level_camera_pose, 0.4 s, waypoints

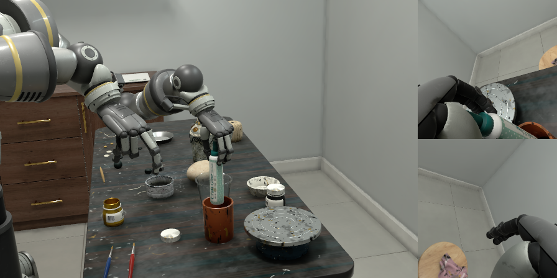R -145 324 859, 0 100 0, 83 0 -57, 81, tips 13 -11 103, 20 89 104, 5 90 105, -8 33 56, -18 33 50. L -2 425 1132, 0 100 0, -70 0 71, 26, tips 13 -20 104, 20 -57 105, 6 -59 105, -9 -36 47, -18 -35 43. Camera 1384, -1 31 95, 100 4 0
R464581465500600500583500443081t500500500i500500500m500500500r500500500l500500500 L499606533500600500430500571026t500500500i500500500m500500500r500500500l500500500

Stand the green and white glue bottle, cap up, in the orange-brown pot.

Rr500500501 L499622533500600500430500571011t501482495i498510497m500509497
